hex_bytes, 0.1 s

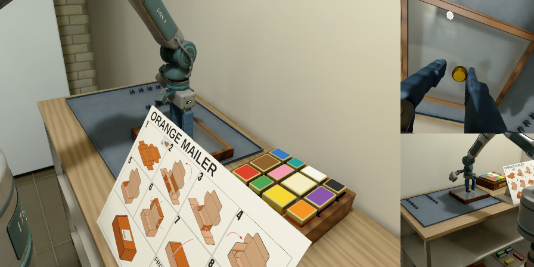R -48 511 865, 0 100 0, -54 0 84, 44. Base. Camera 565, 2 51 86, 100 -4 0

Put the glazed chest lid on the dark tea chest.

8008018008108057FFF50800800800
